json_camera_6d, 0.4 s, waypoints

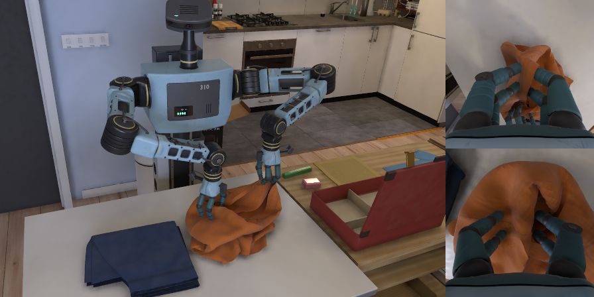R -40 214 1382, -5 88 47, 49 -39 78, 48, tips 19 -32 131, 19 31 131, -19 32 131, -19 -31 131. L 159 114 1428, -4 88 47, 36 45 -81, 0, tips 19 8 128, 19 -3 127, -19 -5 128, -19 6 128. Base. Camera 1677, 4 -88 -47
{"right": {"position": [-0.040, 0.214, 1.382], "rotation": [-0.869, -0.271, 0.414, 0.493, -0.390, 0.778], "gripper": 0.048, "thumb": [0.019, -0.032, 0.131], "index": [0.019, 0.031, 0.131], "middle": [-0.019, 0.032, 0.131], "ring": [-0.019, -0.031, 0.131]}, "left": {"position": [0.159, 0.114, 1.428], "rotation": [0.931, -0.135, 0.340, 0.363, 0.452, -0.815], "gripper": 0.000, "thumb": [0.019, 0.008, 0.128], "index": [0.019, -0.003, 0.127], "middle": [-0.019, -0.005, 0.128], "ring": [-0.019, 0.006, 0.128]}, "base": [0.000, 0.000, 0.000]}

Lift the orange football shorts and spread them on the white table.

{"right": {"position": [-0.039, 0.211, 1.383], "rotation": [-0.873, -0.269, 0.407, 0.485, -0.392, 0.781], "gripper": 0.000, "thumb": [0.019, 0.001, 0.121], "index": [0.019, -0.012, 0.115], "middle": [-0.019, -0.012, 0.114], "ring": [-0.019, 0.012, 0.114]}, "left": {"position": [0.159, 0.114, 1.428], "rotation": [0.931, -0.135, 0.340, 0.363, 0.453, -0.814], "gripper": 0.000, "thumb": [0.018, -0.014, 0.115], "index": [0.019, 0.027, 0.103], "middle": [-0.019, 0.027, 0.103], "ring": [-0.019, -0.026, 0.104]}, "base": [0.000, 0.000, 0.000]}
